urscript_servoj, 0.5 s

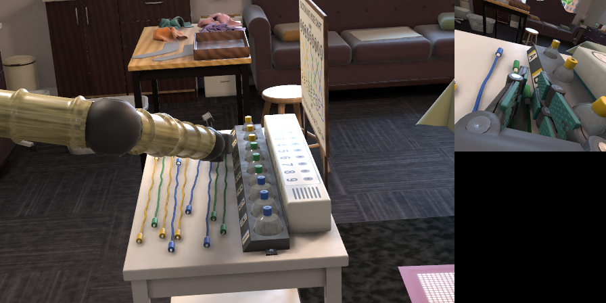R joints 82 31 72 83 27 -7 56, 928 66 833, 48 82 -32, 87 -50 0, 18. Torso joints 621. Base. Camera 303 -1841 1515, 30 90 -33, 94 -33 -6
servoj([1.4326, 0.5388, 1.2610, 1.4457, 0.4722, -0.1150, 0.9820])
rq_move(214)
set_torso([0.621])
set_base([0.000, 0.000, 0.0000])

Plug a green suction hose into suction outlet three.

servoj([1.4128, 0.5385, 1.2749, 1.4445, 0.4663, -0.1081, 0.9668])
rq_move(255)
set_base([0.000, 0.000, 0.0001])
